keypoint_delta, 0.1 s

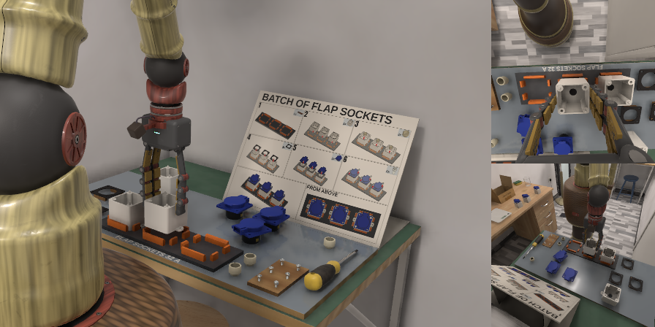R -143 459 1122, 0 100 0, -82 0 57, 65. Camera 559, 1 31 95, 100 -5 0

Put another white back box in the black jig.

R500502500494499504507499496
